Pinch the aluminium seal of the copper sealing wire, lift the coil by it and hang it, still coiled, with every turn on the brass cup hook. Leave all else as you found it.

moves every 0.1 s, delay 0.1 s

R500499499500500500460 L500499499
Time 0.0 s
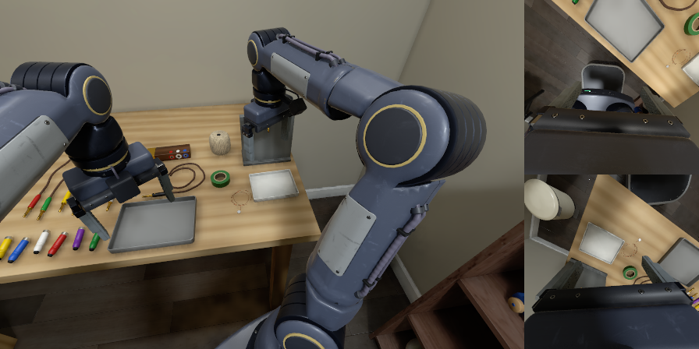C545 R504595371500600500426500432110e540536302 L444590316500600500574500567110e439535237

R496502495500493500460
R490508490500483500460
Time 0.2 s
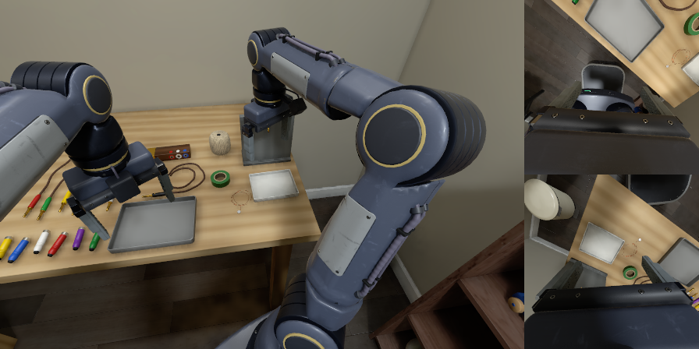C545 R504595371499600500427500432110e540536302 L444590316500600500574500567110e439535237

R484513486500473500500 L500500498
R480517483500464500460
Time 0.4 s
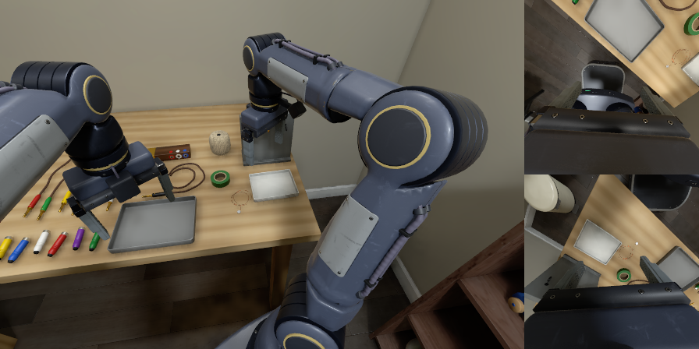C545 R500599368500600500444500417089e541536301 L444590316500600500574500567110e439535237

R479520482500460500460
R480521483500458500460
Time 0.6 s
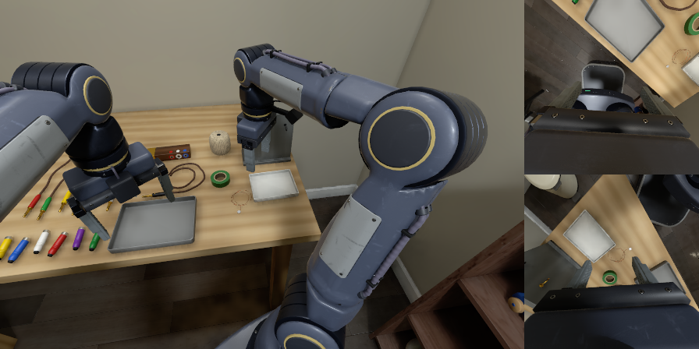C545 R496603365500600500471500404060e541536301 L444590316500600500574500567110e439535237

R482522484500458500465
R484522486500459500500
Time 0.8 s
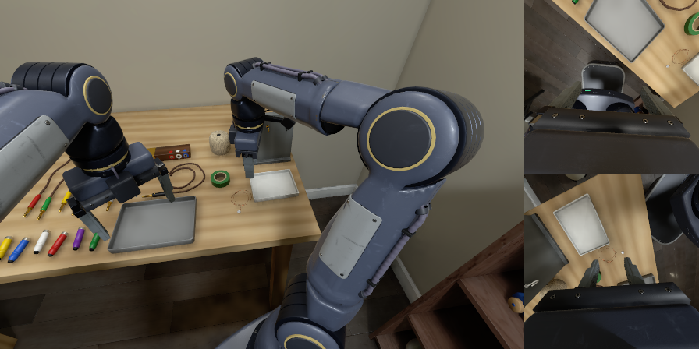C545 R492607362500600500495500400038e540536301 L444590316500600500574500567110e439535237

R486521488500459501500
R488521489500459501500
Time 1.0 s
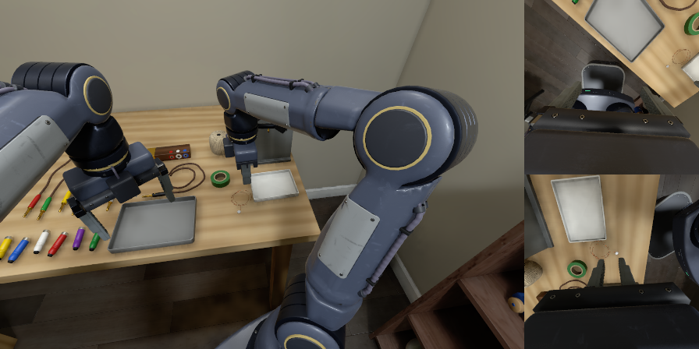C545 R488613359500600500534500406025e539536302 L444590316500600500574500567110e439535237

R491522490500459500500
R492523492500459500500
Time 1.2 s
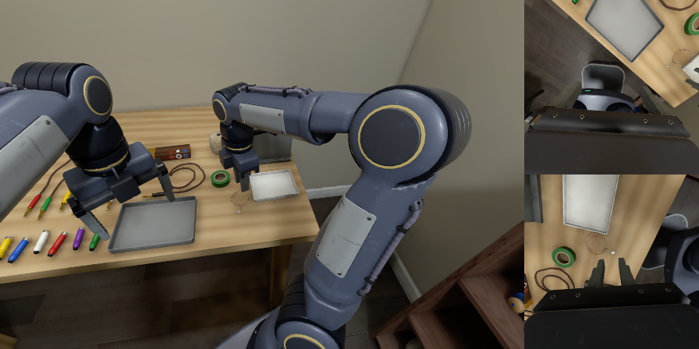C545 R486618357500600500561500421025e537536303 L444590316500600500574500567110e439535237

R494523494500460500500
R495523495500458500500
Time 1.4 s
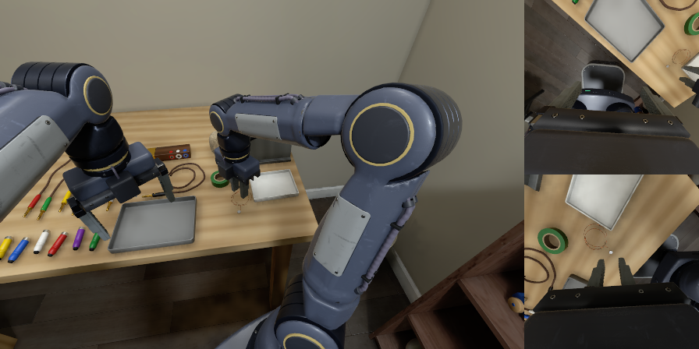C545 R485622356500600500577500437025e536536303 L444590316500600500574500567110e439535237

R497520496500464500500
R499516497500473501500
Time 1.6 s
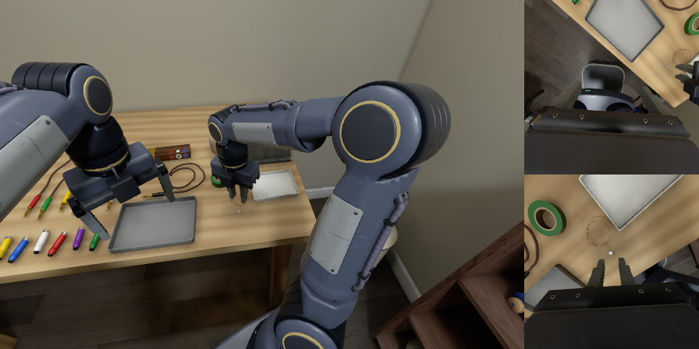C545 R484627356501600500593499463025e534536305 L444590316500600500574500567110e439535237

R499509499500483501500
R500503499
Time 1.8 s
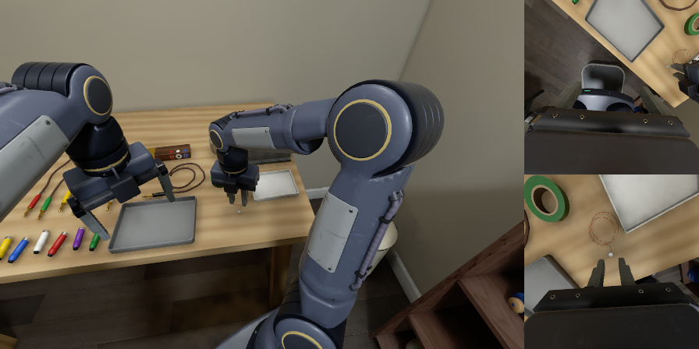C545 R484631355500600500598500482025e532536306 L445590315500600500574500567110e439535237

R500500499501498500500
hold
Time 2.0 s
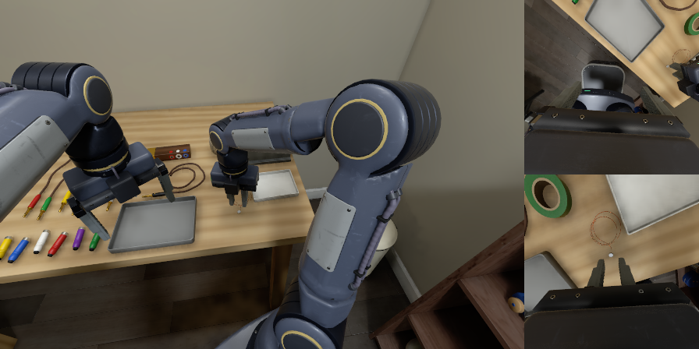C545 R484631355500600500599500483025e532536306 L444590315500600500574500567110e439535237

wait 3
R500498498
hold
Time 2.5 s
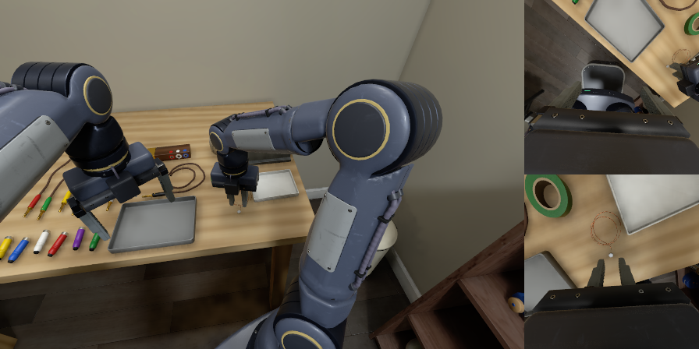C545 R484631355500600500599500484025e532536306 L444590316500600500574500567110e439535237

hold
R500501499
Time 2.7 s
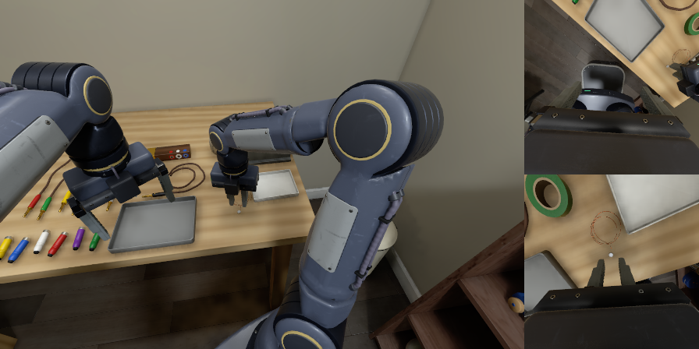C545 R484631355500600500599500484025e533536306 L444590315500600500574500567110e439535237

R499508498
R499516498
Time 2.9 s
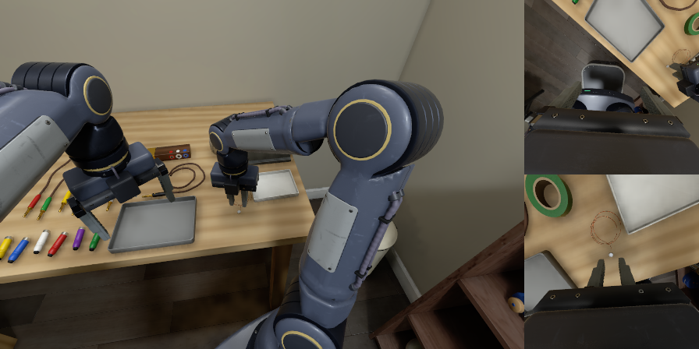C545 R484631355500600500599500484025e532536306 L444590316500600500574500567110e439535237

R499520498
R499518499
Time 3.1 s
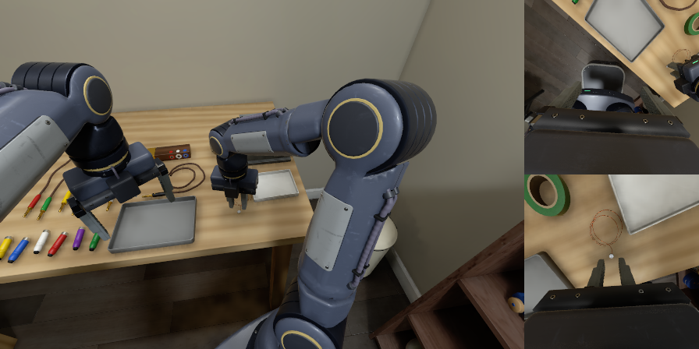C545 R483635355500600500599500484025e531536307 L444590316500600500574500567110e439535237

R500513499
R500507499e492500501
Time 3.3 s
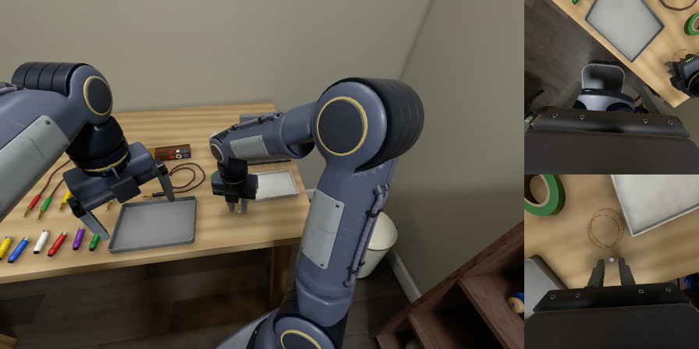C545 R483639355500600500599500484025e528536308 L444590316500600500574500567110e439535237

R500503499
hold
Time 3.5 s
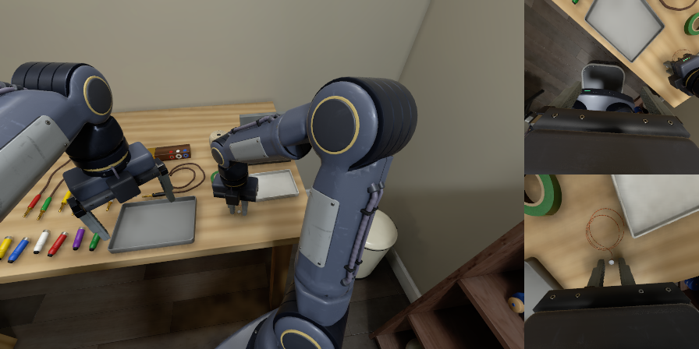C545 R483641355500600500599500484025e526536309 L445590315500600500574500567110e439535237

hold
R500500499500500500475
hold
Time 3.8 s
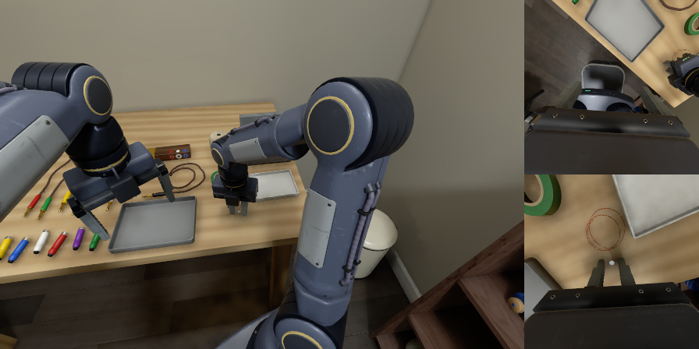C545 R483641355500600500599500484025e526536309 L445590315500600500574500567110e439535237

hold
hold
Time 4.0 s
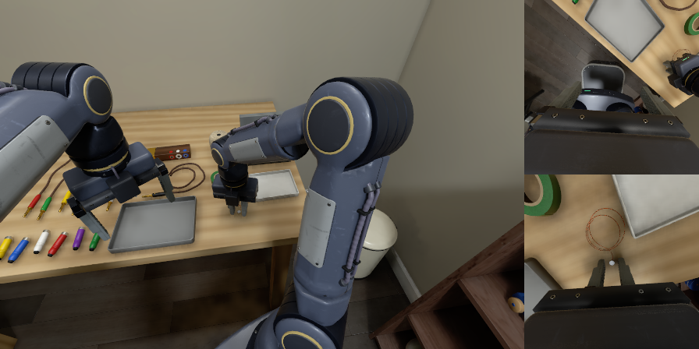C545 R483641355500600500599500484010e526536309 L444590316500600500574500567110e439535237

hold
hold
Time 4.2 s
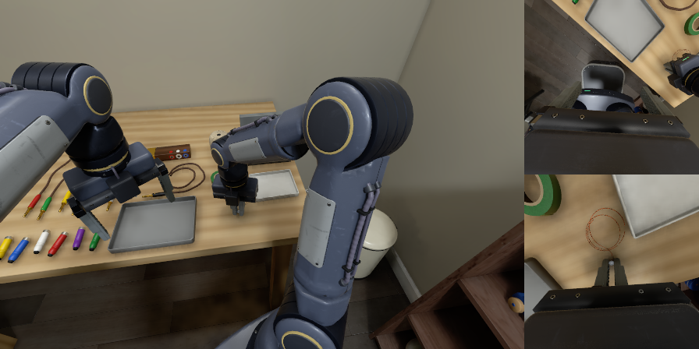C545 R483641355500600500599500484008e526536309 L444590316500600500574500567110e439535237

R501490499
R502479501502501500500
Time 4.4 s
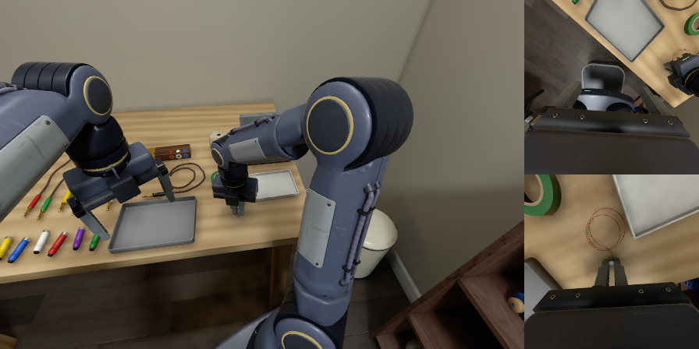C545 R483641355500600500599500484008e526536309 L444590316500600500574500567110e439535237

R505468507509506501500
R508463513516510501500
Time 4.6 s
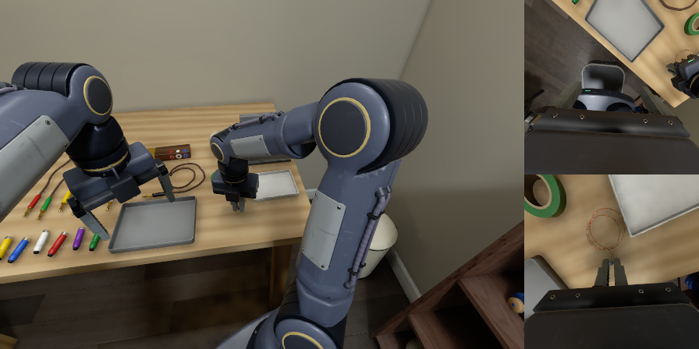C545 R484635356500600503598501482008e529536307 L444590315500600500574500567110e439535237

R511467517520510501500
R512474520523510501500
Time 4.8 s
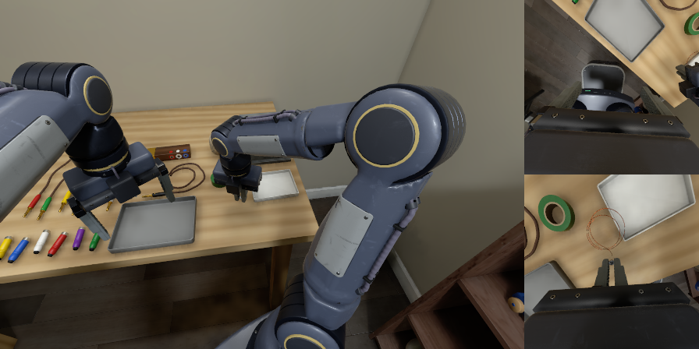C545 R486627359500599517597505474008e537536303 L445590315500600500574500567110e439535237

R513479522524509502500
R514482524525509504500
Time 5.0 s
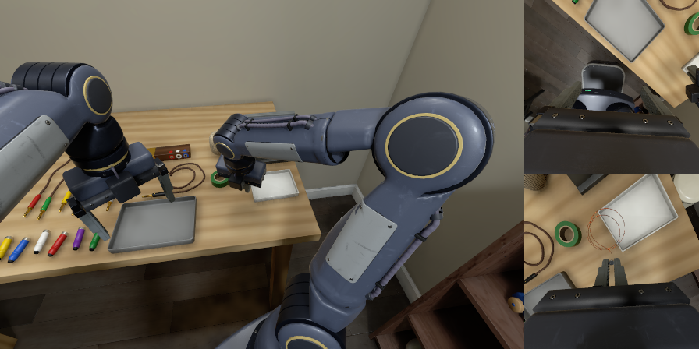C545 R490621365500593538594513468008e546537299 L444590316500600500574500567110e439535238

R514485525524509505500
R514487526524508505500
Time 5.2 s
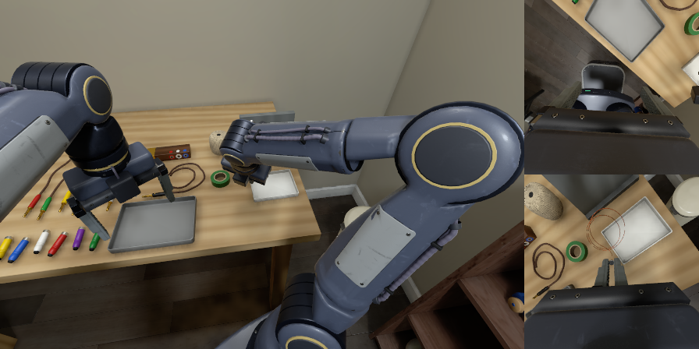C545 R493618371500584554591522465008e551538297 L444590316500600500574500567110e439535238

R514489526524507506500
R513490526525507507500
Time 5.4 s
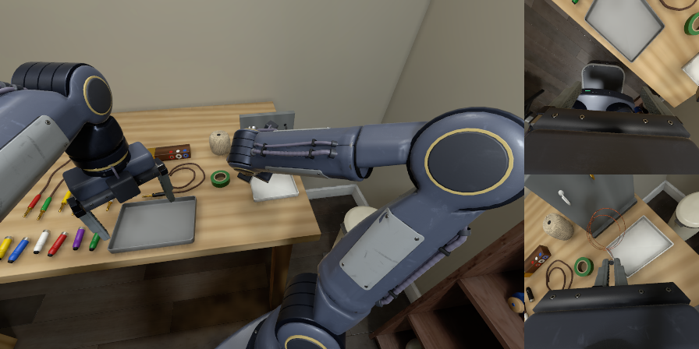C545 R496616377500573568588532465008e552539296 L444590316500600500574500567110e439535238

R512492526525507507500
R510494526525506507500
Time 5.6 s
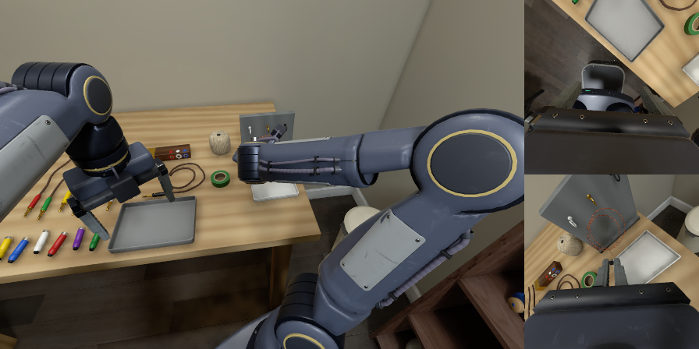C545 R498615381501563577585541466008e552538296 L444590316500600500574500567110e439535238

R507495524524505508500
R505495522523504509500
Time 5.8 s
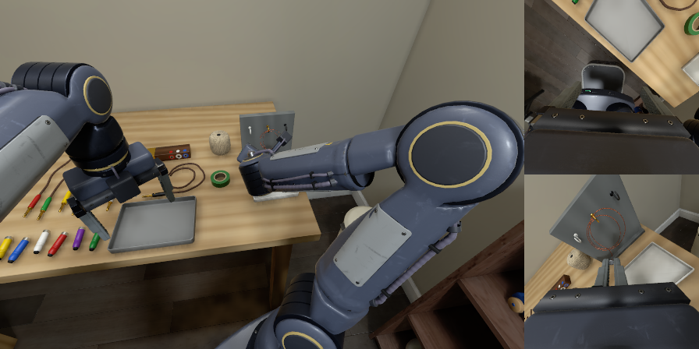C545 R500614388501545589580553472008e546537299 L444590316500600500574500567110e439535238

R502496518520502508500
R499497512515501506500
